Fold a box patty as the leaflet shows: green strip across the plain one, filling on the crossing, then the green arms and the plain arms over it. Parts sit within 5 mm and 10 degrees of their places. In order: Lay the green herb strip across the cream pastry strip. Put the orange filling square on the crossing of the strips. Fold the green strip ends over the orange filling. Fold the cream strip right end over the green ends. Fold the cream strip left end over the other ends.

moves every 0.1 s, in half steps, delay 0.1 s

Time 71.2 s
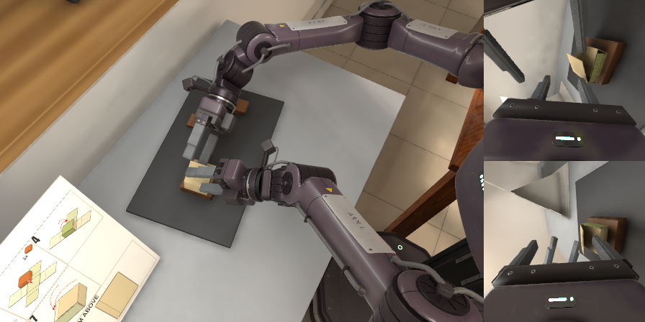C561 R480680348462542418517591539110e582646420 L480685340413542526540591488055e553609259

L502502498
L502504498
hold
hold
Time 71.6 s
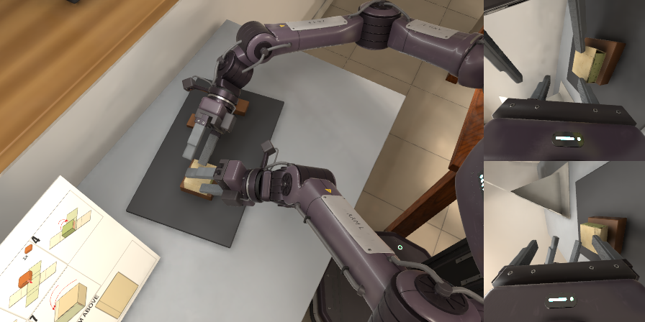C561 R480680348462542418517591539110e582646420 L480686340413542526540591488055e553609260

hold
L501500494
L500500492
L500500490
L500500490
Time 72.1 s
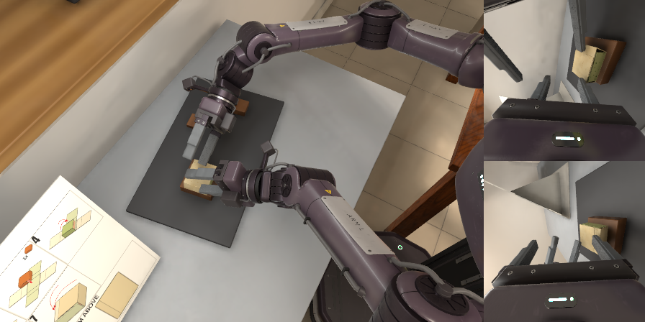C561 R480680348462542418517591539110e582646420 L479686339413542526540591488055e553609259

L500502490
L500502490
L500502490
L500502490
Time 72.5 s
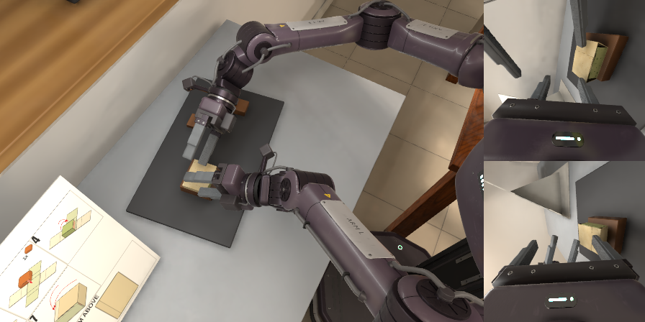C561 R480680348462542418517591539110e582646420 L479686337413542526540591488055e553609258

L500504490
L500504490
L500504492
L498504492
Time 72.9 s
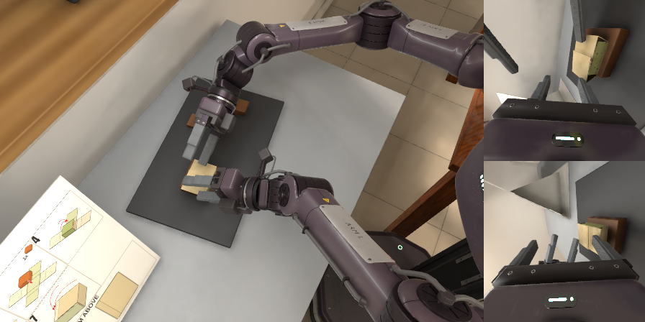C561 R480680348462542418517591539110e582646420 L478687336413542526540591488055e553609257

L501504494
hold
L502500500
hold
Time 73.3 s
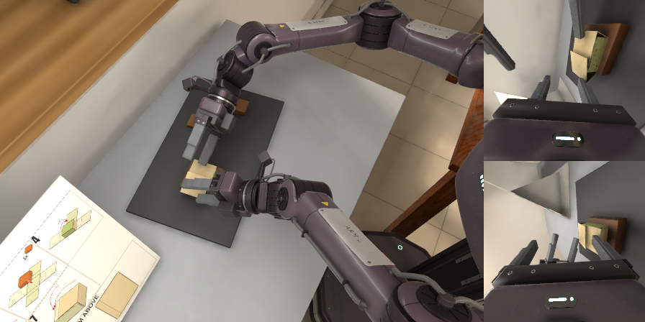C561 R480680348462542418517591539110e582646420 L478688335413542526540591488055e553609256

hold
L502494500
L502490502
L503488504
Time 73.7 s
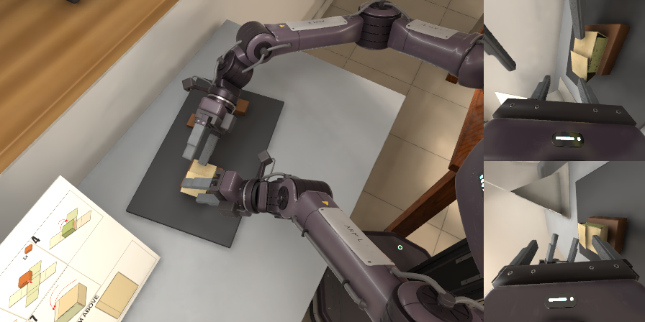C561 R480680348462542418517591539110e582646420 L478687335413542526540591488055e553608256

L503486504
L505486505
L506488507
L506492509
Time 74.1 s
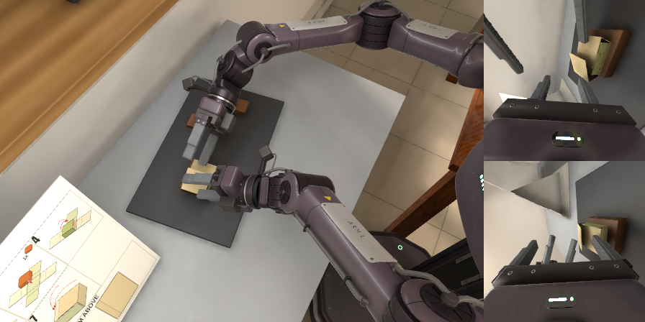C561 R480680348462542418517591539110e582646420 L479684337413542526540591488055e553608257

L504496507
L503498504
hold
hold
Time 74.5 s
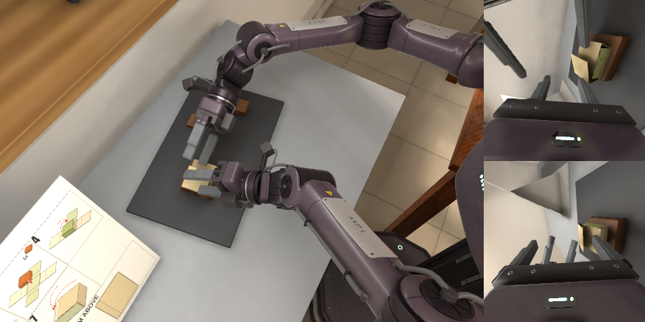C561 R480680348462542418517591539110e582646420 L479684338413542526540591488055e553608258

hold
hold
hold
hold
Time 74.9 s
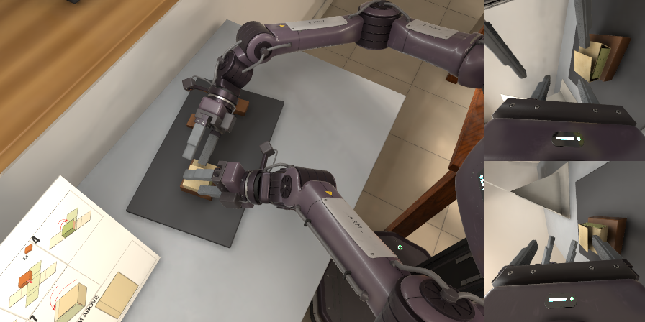C561 R480680348462542418517591539110e582646420 L479684338413542526540591488055e553608258

hold
hold
hold
hold
